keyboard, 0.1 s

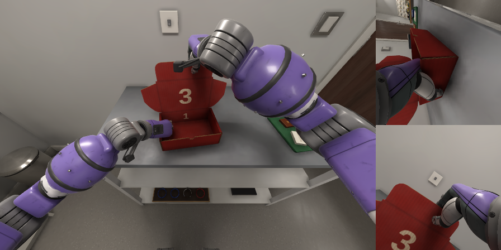R 18 181 432, -9 83 55, -14 -56 82, 13, tips 15 31 124, 21 60 126, 4 60 126, -13 62 122. L -112 421 353, -20 68 71, -98 -12 -17, 4, tips 13 -38 124, 21 -58 124, 4 -57 125, -12 -55 121. Base. Head 0 48. Camera 442, 0 74 67, 100 0 0

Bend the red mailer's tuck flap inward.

R> f1 s2 i4 j1 x9 thumb 0 1 0 index 0 -2 -1 middle 0 -2 -1 ring 0 -2 0 L> x4
